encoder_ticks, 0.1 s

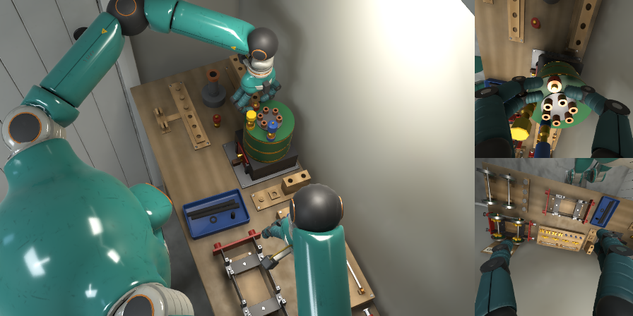R joints 126 98 -73 120 129 -109 -34, 295 -302 405, 1 -1 -100, 0 100 -1, 126, tips 0 -75 146, 12 74 147, -12 74 147. L joints 113 46 -95 77 -69 81 43, 542 115 205, -1 1 -100, 99 -13 -1, 29, tips 0 23 129, 12 -22 130, -12 -22 131. Torso joints 472. Base. Camera 30 -445 1277, 31 38 -87, 80 -61 2
3481,3167,1216,3419,3510,806,1664,126,0,-75,146,12,74,147,-12,74,147,3332,2569,966,2926,1261,2967,2541,29,0,23,129,12,-22,130,-12,-22,131,472,0,0,2048

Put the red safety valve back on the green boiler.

3481,3167,1216,3419,3511,806,1664,126,0,-75,146,12,74,147,-12,74,147,3357,2575,979,2913,1276,3000,2533,29,0,23,129,12,-23,130,-12,-23,131,472,0,0,2048
